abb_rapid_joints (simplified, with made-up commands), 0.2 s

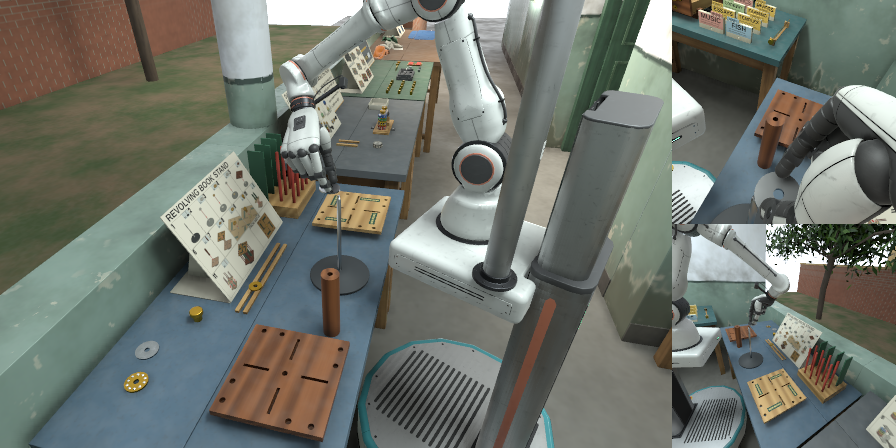R joints -8 17 108 -4 106 -143, 397 144 316, -34 -16 -93, -42 91 0, 14, tips 21 42 176, 22 90 178, 10 64 89, -14 61 80, -31 59 72. Torso joints 575. Base. Camera -226 872 816, 53 -64 -55, -78 -63 -1
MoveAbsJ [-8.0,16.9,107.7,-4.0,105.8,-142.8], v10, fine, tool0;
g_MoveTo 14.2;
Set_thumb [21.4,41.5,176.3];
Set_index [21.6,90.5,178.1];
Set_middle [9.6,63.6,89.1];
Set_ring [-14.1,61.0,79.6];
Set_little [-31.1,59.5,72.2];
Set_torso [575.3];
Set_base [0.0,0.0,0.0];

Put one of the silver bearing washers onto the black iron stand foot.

MoveAbsJ [-7.2,15.1,111.3,-3.6,104.0,-143.4], v150, fine, tool0;
g_MoveTo 0.0;
Set_thumb [23.3,61.2,170.4];
Set_index [24.4,71.9,172.1];
Set_middle [9.5,63.7,89.3];
Set_ring [-14.3,61.4,79.2];
Set_little [-30.6,59.4,72.2];
Set_base [0.1,0.0,0.0];
